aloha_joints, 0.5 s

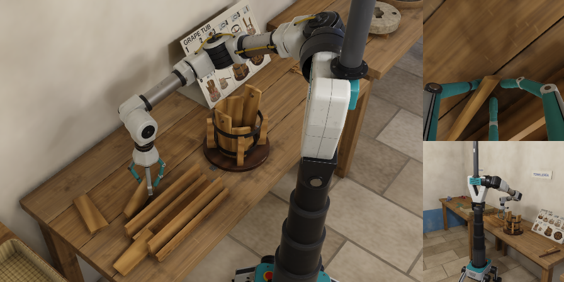R joints 59 26 -83 72 -115 75 58, 535 -65 31, 0 0 -100, -98 18 0, 31, tips 0 -23 199, 18 10 198, -18 10 198. Torso joints 523. Base. Camera 122 1075 1459, 12 -69 -71, -99 -17 0
[1.026, 0.446, -1.447, 1.252, -2.008, 1.311, 1.014, 0.18, 0.000, -0.023, 0.199, 0.018, 0.010, 0.198, -0.018, 0.010, 0.198, 0.523, 0.000, 0.000, 0.000]

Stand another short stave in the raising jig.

[1.019, 0.448, -1.451, 1.262, -2.019, 1.311, 1.049, 0.17, 0.000, -0.020, 0.200, 0.018, 0.010, 0.199, -0.018, 0.010, 0.199, 0.523, 0.000, 0.000, 0.000]
